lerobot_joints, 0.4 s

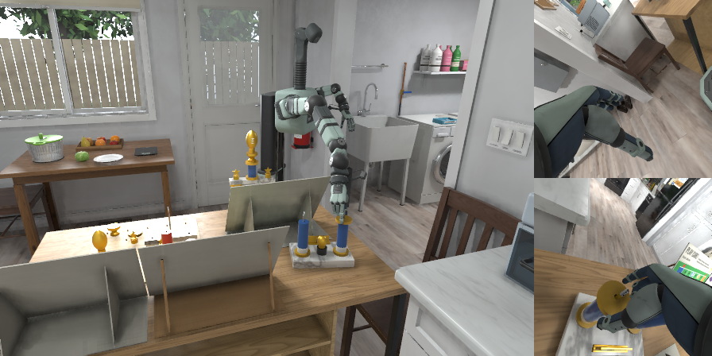R joints 111 39 -13 58 18 -12 37, 510 -669 956, 19 1 -98, 10 -99 1, 47, tips 13 -1 104, 13 81 105, 5 37 56, -9 35 49. L joints 99 132 99 136 72 -27 -118, 218 400 1048, 0 1 -100, -77 64 0, 81, tips 13 10 103, 18 -89 104, 3 -90 105, -11 -90 102. Torso joints 814. Base. Camera 773 -1777 1507, -43 83 -34, 89 46 1
{"right_j1.pos": 111.0, "right_j2.pos": 39.4, "right_j3.pos": -13.3, "right_j4.pos": 58.1, "right_j5.pos": 18.2, "right_j6.pos": -11.9, "right_j7.pos": 36.9, "right_grip.pos": 58, "right_thumb_x.pos": 12.8, "right_thumb_y.pos": -0.9, "right_thumb_z.pos": 104.5, "right_index_x.pos": 12.5, "right_index_y.pos": 80.5, "right_index_z.pos": 105.2, "right_middle_x.pos": 5.5, "right_middle_y.pos": 36.8, "right_middle_z.pos": 56.5, "right_ring_x.pos": -8.5, "right_ring_y.pos": 35.5, "right_ring_z.pos": 49.3, "left_j1.pos": 98.6, "left_j2.pos": 132.2, "left_j3.pos": 99.3, "left_j4.pos": 135.8, "left_j5.pos": 72.3, "left_j6.pos": -26.9, "left_j7.pos": -117.6, "left_grip.pos": 100, "left_thumb_x.pos": 12.6, "left_thumb_y.pos": 10.3, "left_thumb_z.pos": 103.3, "left_index_x.pos": 17.7, "left_index_y.pos": -89.0, "left_index_z.pos": 104.3, "left_middle_x.pos": 3.4, "left_middle_y.pos": -89.5, "left_middle_z.pos": 105.3, "left_ring_x.pos": -10.5, "left_ring_y.pos": -90.1, "left_ring_z.pos": 102.1, "t1.pos": 813.5, "forward.pos": 0.0, "left.pos": 0.0, "turn_left.pos": 0.0}

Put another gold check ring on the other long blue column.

{"right_j1.pos": 118.3, "right_j2.pos": 40.1, "right_j3.pos": -16.4, "right_j4.pos": 64.0, "right_j5.pos": 18.9, "right_j6.pos": -10.6, "right_j7.pos": 34.9, "right_grip.pos": 60, "right_thumb_x.pos": 12.9, "right_thumb_y.pos": -3.2, "right_thumb_z.pos": 104.4, "right_index_x.pos": 12.6, "right_index_y.pos": 81.0, "right_index_z.pos": 105.2, "right_middle_x.pos": 5.5, "right_middle_y.pos": 37.0, "right_middle_z.pos": 61.8, "right_ring_x.pos": -8.5, "right_ring_y.pos": 34.1, "right_ring_z.pos": 54.9, "left_j1.pos": 98.6, "left_j2.pos": 132.3, "left_j3.pos": 99.3, "left_j4.pos": 135.8, "left_j5.pos": 72.4, "left_j6.pos": -27.0, "left_j7.pos": -117.7, "left_grip.pos": 100, "left_thumb_x.pos": 12.6, "left_thumb_y.pos": 10.3, "left_thumb_z.pos": 103.3, "left_index_x.pos": 17.7, "left_index_y.pos": -89.0, "left_index_z.pos": 104.3, "left_middle_x.pos": 3.4, "left_middle_y.pos": -89.5, "left_middle_z.pos": 105.3, "left_ring_x.pos": -10.6, "left_ring_y.pos": -90.1, "left_ring_z.pos": 102.1, "t1.pos": 813.5, "forward.pos": -0.2, "left.pos": -0.1, "turn_left.pos": 0.0}
